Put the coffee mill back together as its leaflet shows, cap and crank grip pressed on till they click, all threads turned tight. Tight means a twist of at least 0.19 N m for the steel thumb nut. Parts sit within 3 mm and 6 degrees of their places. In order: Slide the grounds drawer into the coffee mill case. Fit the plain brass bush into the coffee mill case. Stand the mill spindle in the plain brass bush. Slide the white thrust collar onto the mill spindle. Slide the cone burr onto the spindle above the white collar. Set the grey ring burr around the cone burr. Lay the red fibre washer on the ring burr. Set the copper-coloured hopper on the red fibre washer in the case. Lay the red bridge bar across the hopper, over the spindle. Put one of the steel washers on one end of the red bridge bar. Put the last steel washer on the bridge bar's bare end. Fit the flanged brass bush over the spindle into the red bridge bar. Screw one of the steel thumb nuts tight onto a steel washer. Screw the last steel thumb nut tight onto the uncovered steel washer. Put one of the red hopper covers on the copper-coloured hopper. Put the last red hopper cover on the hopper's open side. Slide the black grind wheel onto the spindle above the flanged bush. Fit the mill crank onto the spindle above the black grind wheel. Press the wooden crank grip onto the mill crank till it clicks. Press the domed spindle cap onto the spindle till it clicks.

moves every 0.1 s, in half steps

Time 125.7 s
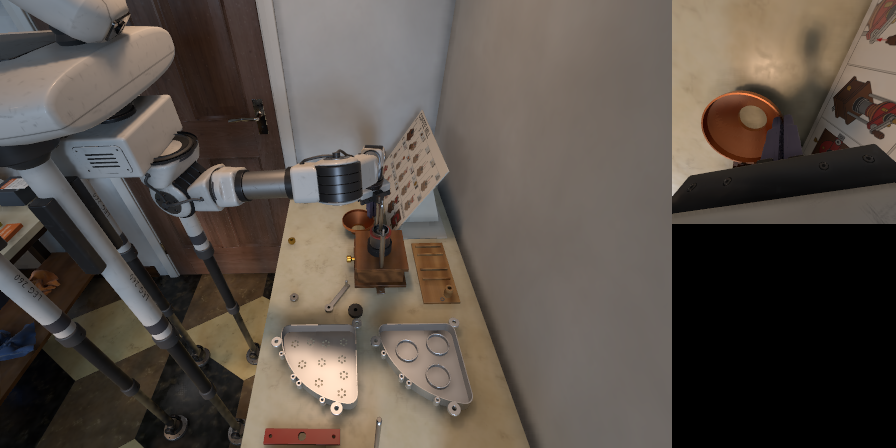C542 R524688466500600500588499548003e498595387

R500484500
R502464499
R502434493
R504410488499502503500
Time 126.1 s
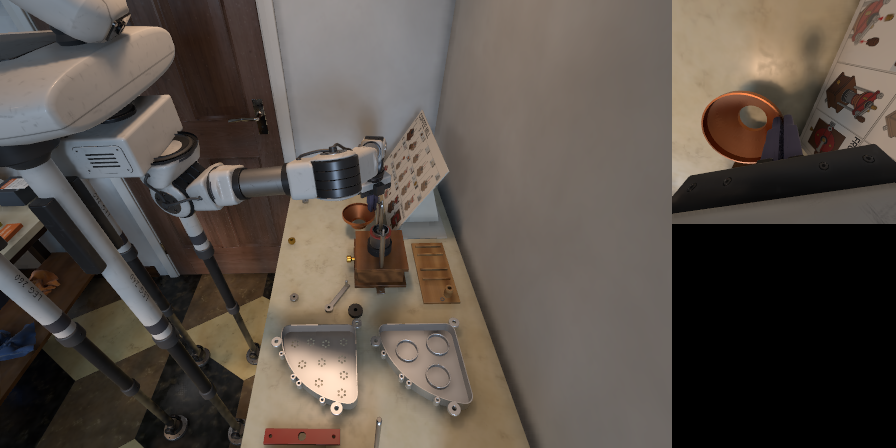C542 R524678465501600500588499548003e497591385

R506398483499506503500
R509396478500508500500
R509396478500506500500
R507396478498506501500e483470472
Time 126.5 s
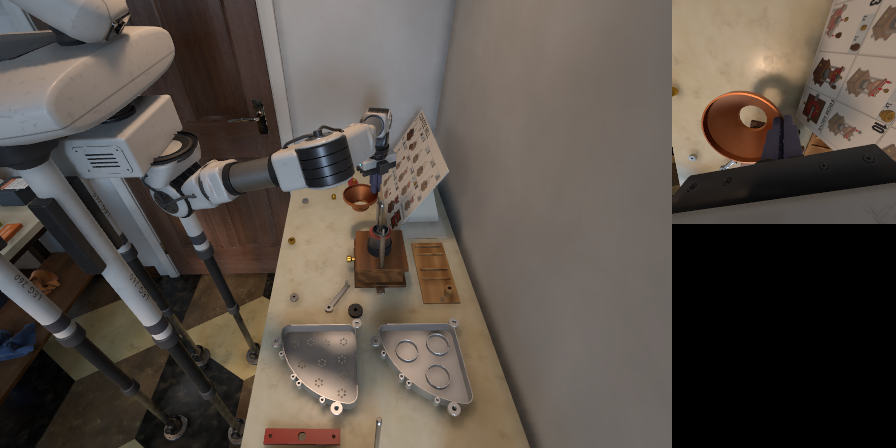C542 R525658461500600500590500544003e493579379

R507396478498508501500e486480473
R508398476500508500500e488490475
R510398470500506500500e486484475
R512402463500508500500e487488477
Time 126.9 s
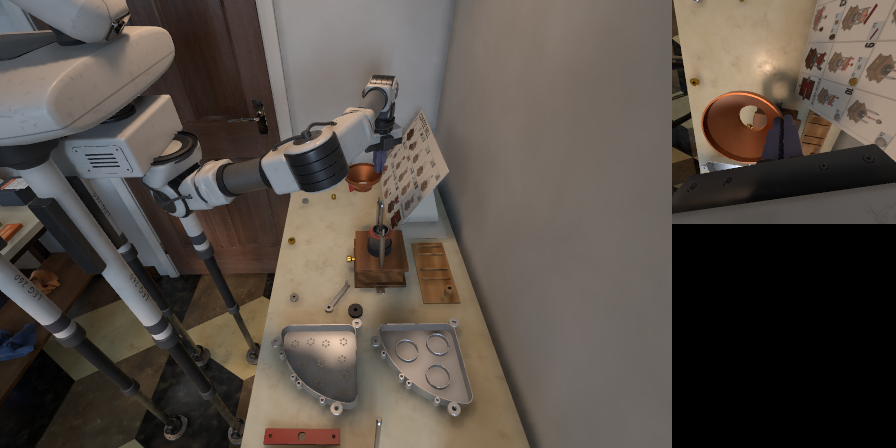C542 R527633455500600500592500539003e489576374

R517412449498514501500e484490470
R523426431498522501500e480488463
R526444417500526500500e472482453
R527464408500528500500
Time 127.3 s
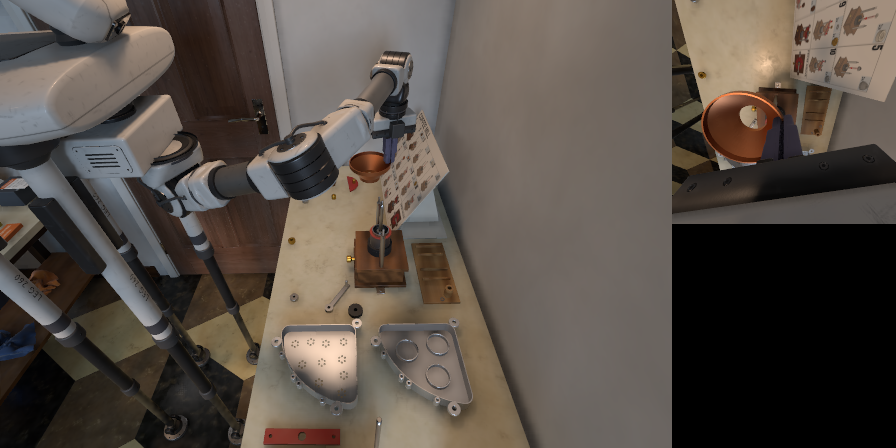C542 R532618439500600500597500523003e485573365

R527486402499530503500
R530506403499532503500
R525528414500528500500
R519544431499522498500
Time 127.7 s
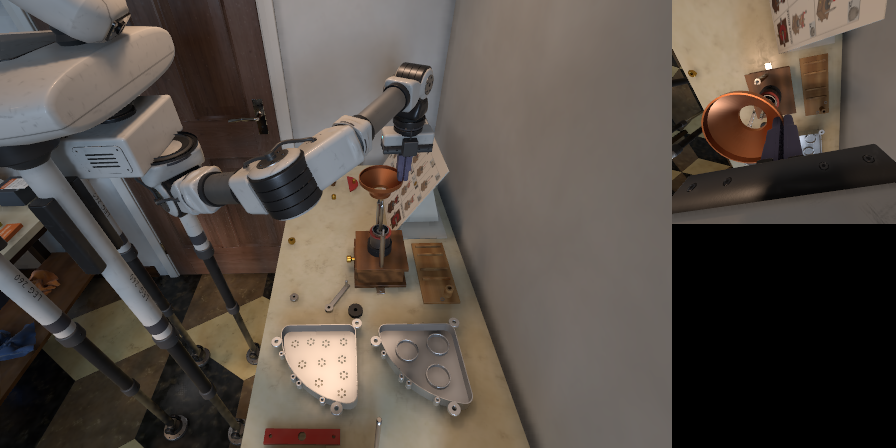C542 R538621419500600500600500501003e478573354

R511560462
R505570485
R499574498
R498570501
